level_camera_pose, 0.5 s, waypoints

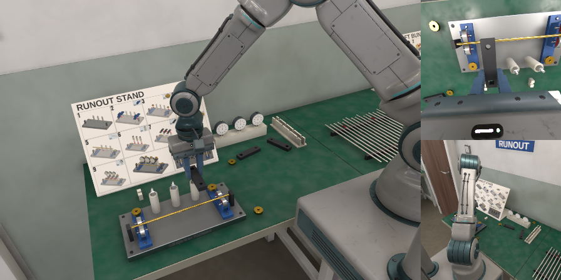R -77 537 664, -1 100 0, -92 -1 -39, 23. Base. Camera 668, -3 55 84, 100 6 0
R481634416499600500408499461023 B500500500

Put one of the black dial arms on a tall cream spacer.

R481636416500600499408499461000
